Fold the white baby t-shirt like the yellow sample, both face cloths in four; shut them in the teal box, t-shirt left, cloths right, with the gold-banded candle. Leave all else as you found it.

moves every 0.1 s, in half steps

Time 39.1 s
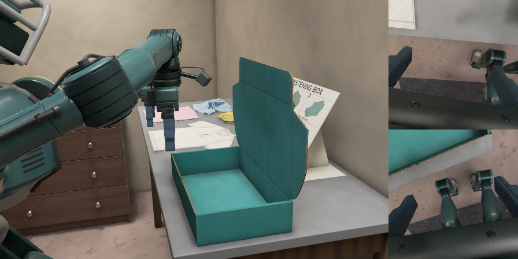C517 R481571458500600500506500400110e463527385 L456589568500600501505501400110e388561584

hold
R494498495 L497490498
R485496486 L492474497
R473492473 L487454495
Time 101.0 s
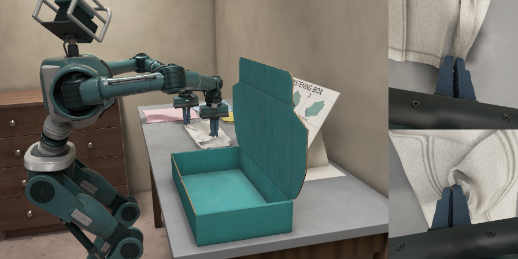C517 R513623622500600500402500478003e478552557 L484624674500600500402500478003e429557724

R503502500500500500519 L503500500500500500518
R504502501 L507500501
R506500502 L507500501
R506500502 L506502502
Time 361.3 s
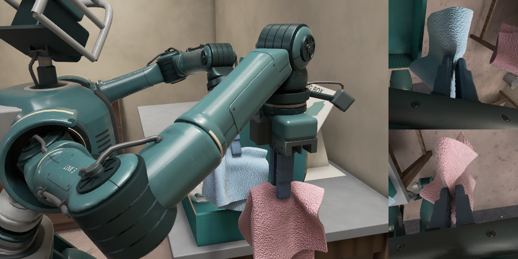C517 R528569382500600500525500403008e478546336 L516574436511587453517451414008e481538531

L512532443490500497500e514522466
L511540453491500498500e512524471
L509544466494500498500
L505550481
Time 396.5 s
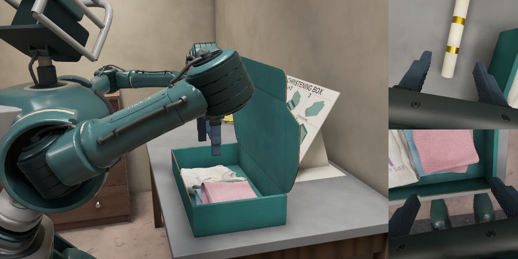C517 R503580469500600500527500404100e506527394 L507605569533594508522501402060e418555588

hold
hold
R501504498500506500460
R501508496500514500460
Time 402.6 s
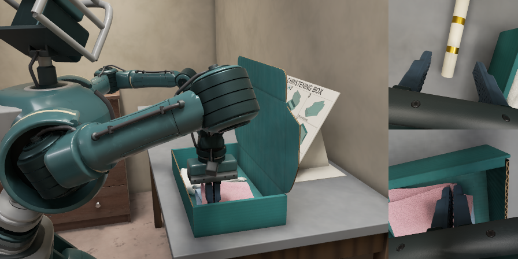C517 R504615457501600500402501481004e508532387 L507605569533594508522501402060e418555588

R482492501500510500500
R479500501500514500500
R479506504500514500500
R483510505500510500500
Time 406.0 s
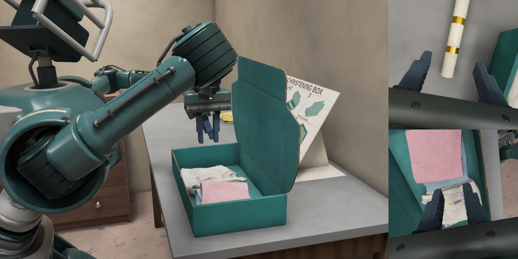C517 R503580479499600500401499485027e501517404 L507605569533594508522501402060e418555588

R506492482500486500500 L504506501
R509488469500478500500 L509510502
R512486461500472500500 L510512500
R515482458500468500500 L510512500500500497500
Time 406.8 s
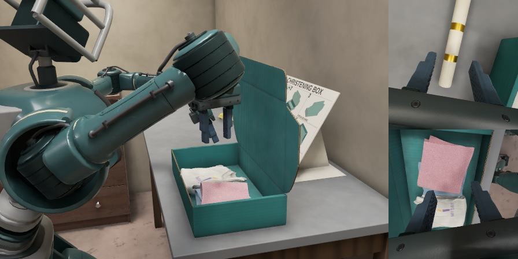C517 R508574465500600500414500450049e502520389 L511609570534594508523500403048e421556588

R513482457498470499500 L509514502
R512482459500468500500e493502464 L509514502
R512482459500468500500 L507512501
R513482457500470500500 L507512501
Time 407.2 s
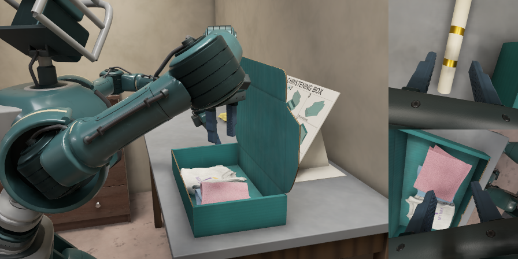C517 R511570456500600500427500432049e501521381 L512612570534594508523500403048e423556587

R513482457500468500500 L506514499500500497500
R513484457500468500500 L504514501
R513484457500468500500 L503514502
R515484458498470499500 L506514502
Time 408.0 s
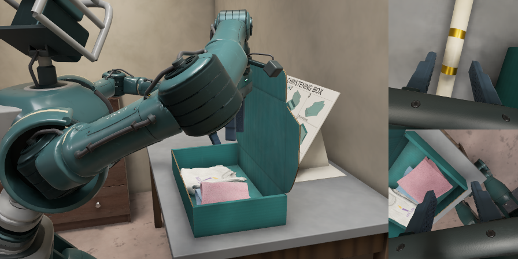C517 R517563438500600500465500406049e498526367 L514618570535593508523500403048e424558587

R513482457500470500500e487504472 L502516501
R513482457500468500500 L502516501
R513482457498468499500 L503516500
R515484458500470500500e483500476 L503516500
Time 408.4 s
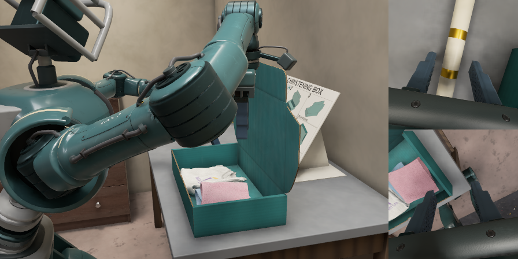C517 R520559430500600500487500401049e496528362 L515621570535593508523500403048e425559587

R512484459500470500500e479492476 L500516500
R509484466500474500500e479490481 L500512500
R509488476500482500500e487494487 L500508500
R505496487500490500500e492496494
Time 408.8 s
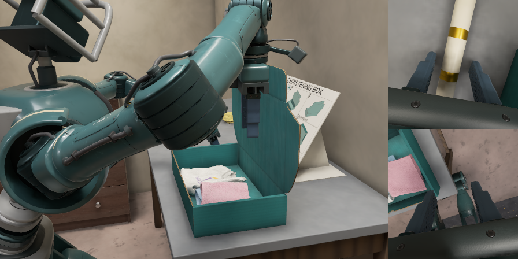C517 R522556423500600501505501400049e492526358 L515624570535593508523500403048e425560587

Re497498498
hold
L502500501
L502500501500500500495
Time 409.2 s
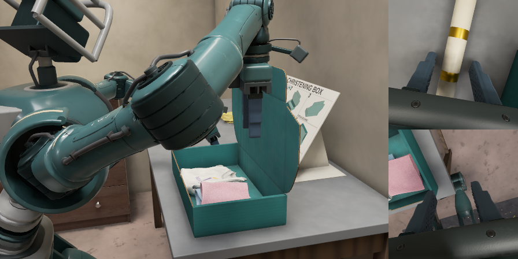C517 R522556422500600500507500400049e492526357 L515624570535593508523500403048e425560587

hold
L498500499500500500495
hold
L500500500500500500495
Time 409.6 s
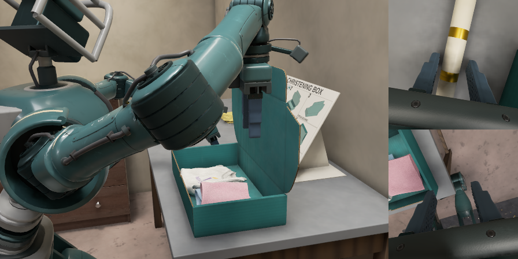C517 R522556422500600500507500400049e492526357 L515624570535593508523500403039e425560587

hold
L500500500500500500495
hold
L500500500500500500495
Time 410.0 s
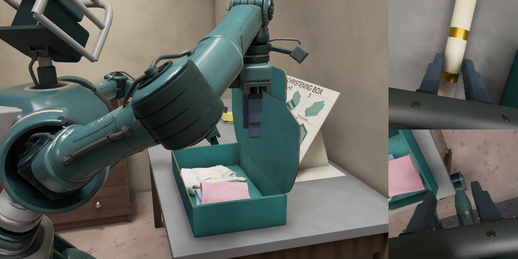C517 R522556422500600500507500400049e492526357 L515624570535593508523500403029e425560587

hold
L500500500500500500495
hold
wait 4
L494472501
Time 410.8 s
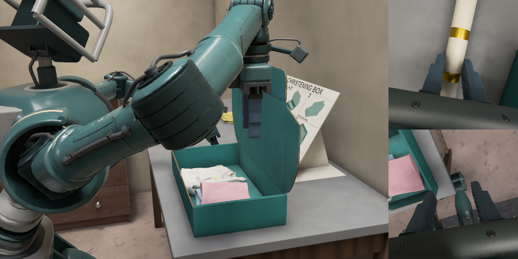C517 R522556422500600500507500400049e492526357 L515624570535593508523500403024e425560587

L486446499
L468440492
L451454487
L441464487
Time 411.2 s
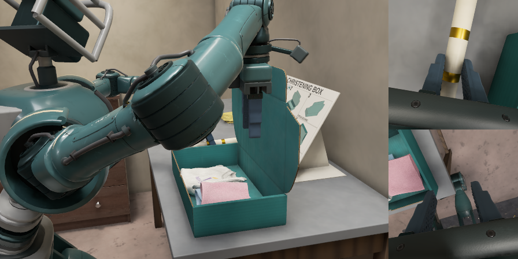C517 R522556422500600500507500400049e492526357 L507613569535593508523500403024e419558588

L438464485
L444458481500502500500
L450450479500504500500
L461448475499506502500
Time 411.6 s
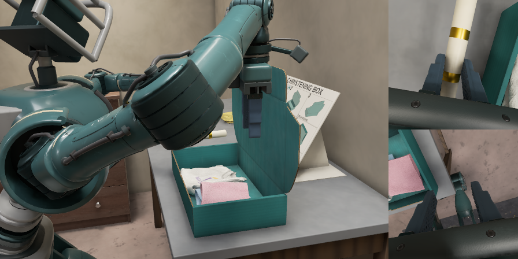C517 R522556422500600500507500400049e492526357 L496604565536593508521500402024e408557589

L469450471499508502500
L482462468500512500500
L493474469500514500500
L500484467502518501500e514488498
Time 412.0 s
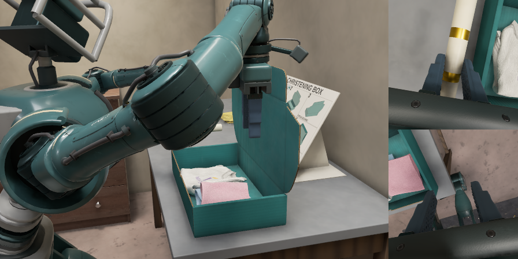C517 R522556422500600500507500400049e492526357 L493597558536593505512500401024e406557589

L506486464503522500500e516486500
R500500500 L508488458503526500500
L507490455503528500500
L510492452503530500500
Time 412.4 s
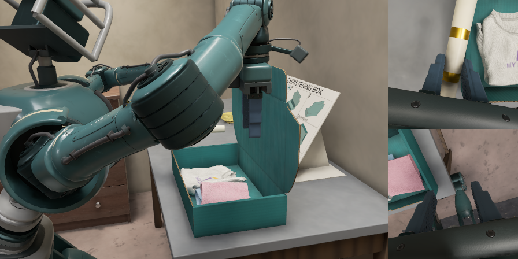C517 R522556422500600500507500400049e492526357 L494595551536593501496502400024e411554589

L511494450503530500500
L512494449503532500500
L511494447504532498500
L511496450504532498500
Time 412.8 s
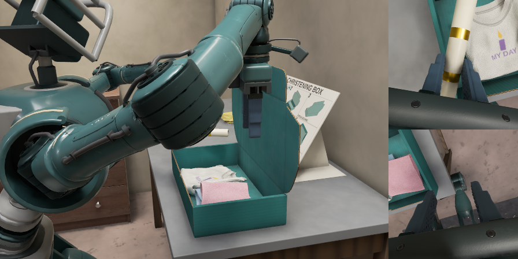C517 R522556422500600500507500400049e492526357 L496593540536593495474505404024e418552588

L511498453507530498500
L513500454507528498500
L511500453505526497500
L513500454505526497500e537486488
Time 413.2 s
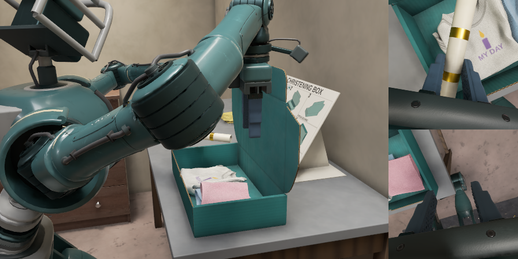C517 R522556422500600500507500400049e492526357 L499593531536593491455509411024e425551586

L515500456507528495500e534484489
L515500456507528495500
L515500456508528493500
L515500456508526493500
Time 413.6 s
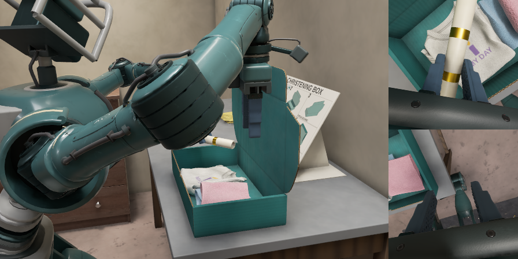C517 R522556422500600500507500400049e492526357 L502593520538592489437517424024e433548584

L516500454508526493500
L516500454506526492500
L516500454507526491500
L516502454507524491500
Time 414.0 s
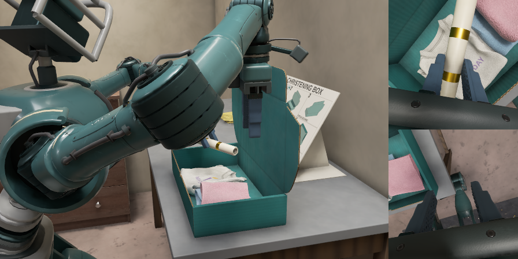C517 R522556422500600500507500400049e492526357 L506594511541590487425525439024e441547581

L517502452507524491500
L519500454505522491500
L520500452505522491500
L521502450506522489500e537492476
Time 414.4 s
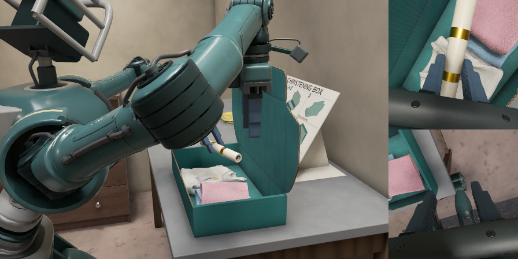C517 R522556422500600500507500400049e492526357 L510594501544588483418532453024e449547576

L522504446506522489500e539492472
L525502446504522488500e539496470
L528504445504520488500e540496465
L532506446505520487500e540500465
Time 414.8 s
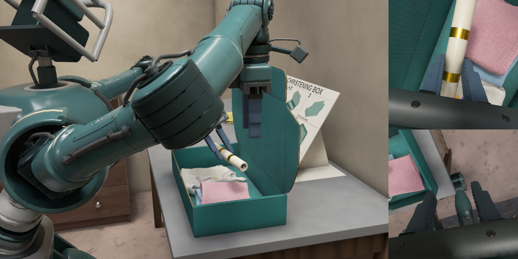C517 R522556422500600500507500400049e492526357 L515595491547586480415539465024e458546570

L531508448505520487500
L531508453503518487500
L534510460501514488500
L537514468502510491500
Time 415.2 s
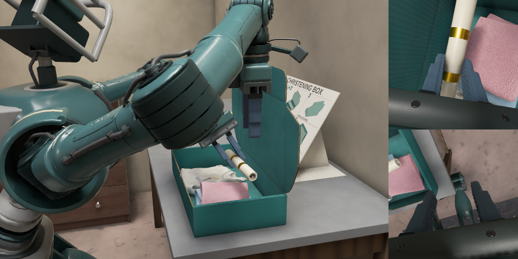C517 R522556422500600500507500400049e492526357 L523597481553582476415548478024e465547563

L539520477502508491500
L544530486502508491500
L549538493501506493500
L534526499
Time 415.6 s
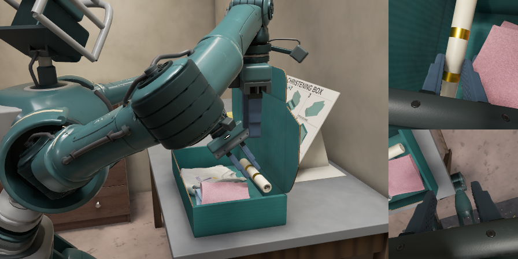C517 R522556422500600500507500400049e492526357 L531603478555579475417552483024e469552559

L513510500
L500498500501500498500
hold
L500500500
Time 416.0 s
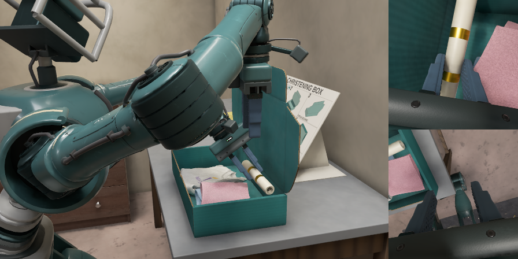C517 R522556422500600500507500400049e492526357 L533604478556579475417553483024e470552559

L500504503
L500508503
L500512503
L500512503
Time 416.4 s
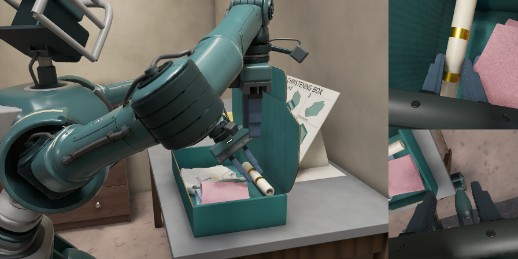C517 R522556422500600500507500400049e492526357 L533606479556579475417553483024e470553559

L502512504
L503510502
L502510501
L502510501
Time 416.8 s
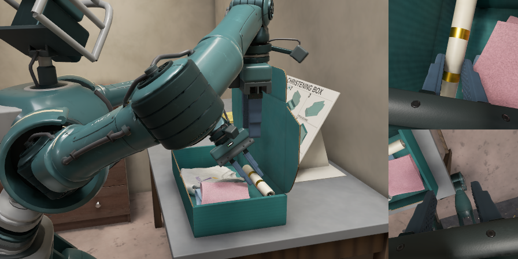C517 R522556422500600500507500400049e492526357 L533608479556579475417553483024e470555559

L502512501
L502512501
L502512501
L502512501e501500498
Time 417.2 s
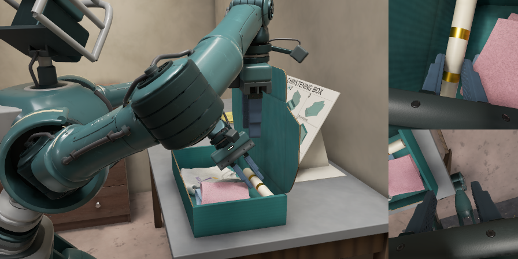C517 R522556422500600500507500400049e492526357 L534610479556579475417553483024e470556559

L500512500
L500510500
L500512500
L502512501
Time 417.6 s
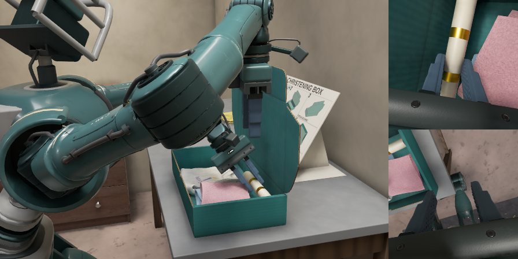C517 R522556422500600500507500400049e492526357 L534613479556579475417553483024e470557559

L500512500
L500512500
L500512500
L500512500
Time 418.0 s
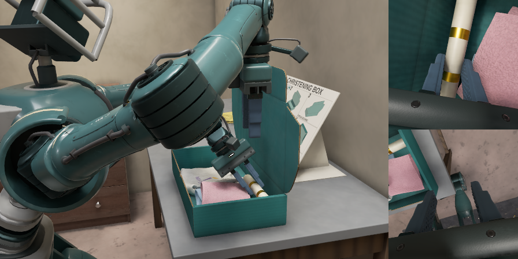C517 R522556422500600500507500400049e492526357 L534616479556579475417553483024e470558559

L500512500
L500512500
L500512500
L500512500
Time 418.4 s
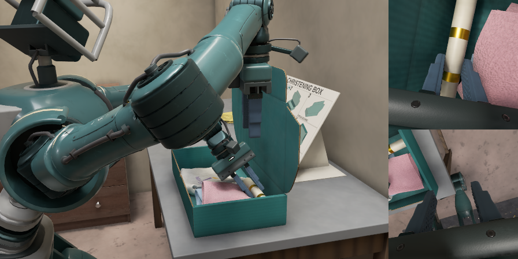C517 R522556422500600500507500400049e492526357 L534618479556579475417553483024e470560559

L500512500
hold
hold
hold
hold
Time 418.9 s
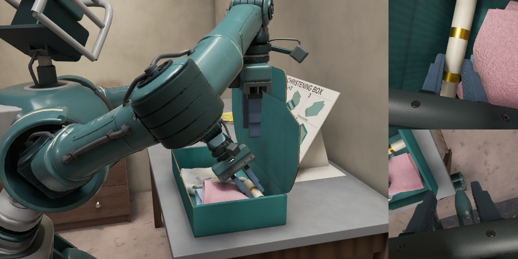C517 R522556422500600500507500400049e492526357 L534619479556579475417553483024e470561558

L499500502500500500510
L499500502500500500507
hold
hold
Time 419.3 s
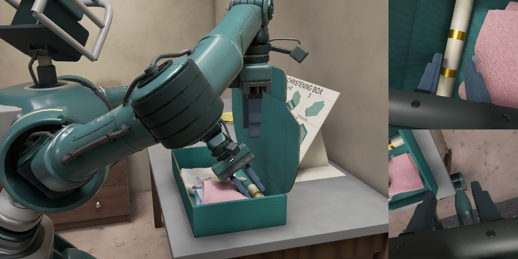C517 R522556422500600500507500400049e492526357 L534619479556579475417553483031e470561559

hold
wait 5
L497488500
L494472501
L489454504
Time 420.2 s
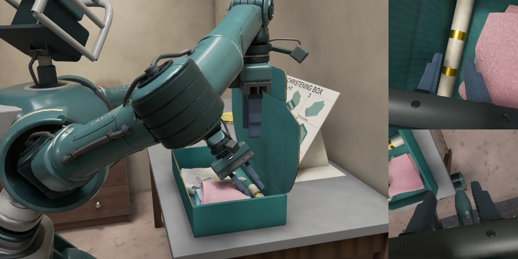C517 R522556422500600500507500400049e492526357 L533616480556579475417553483031e470559559

L485442506
L483434509e485460516
L477436510e482456516
L473440515500498503500
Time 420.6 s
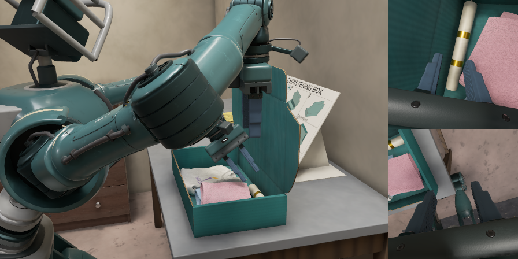C517 R522556422500600500507500400049e492526357 L529604481556579475417553483031e467552562

L472446516501498506500
L472450519500496513500
L468456521501492518500
L466456527501490521500
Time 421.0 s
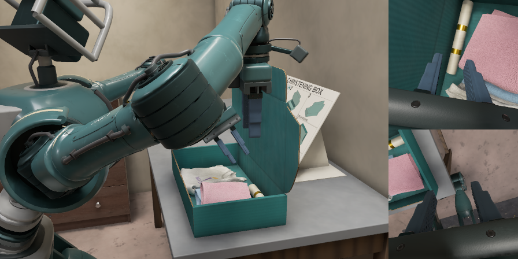C517 R522556422500600500507500400049e492526357 L523593485550583477414546480031e463545565

L464460530500490523500
L463462534501490524500
L462464536501490524500
L460466538501492521500
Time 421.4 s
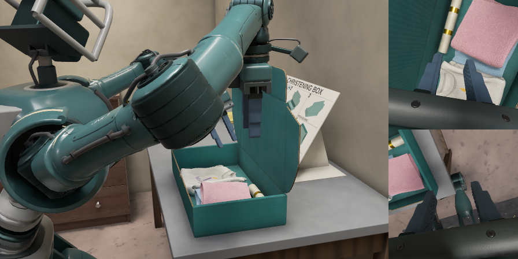C517 R522556422500600500507500400049e492526357 L515585492537591480409532474031e459540568

L458468541501492521500
L455472544501490524500
L457476545500490523500e468486518
L464482540501492518500
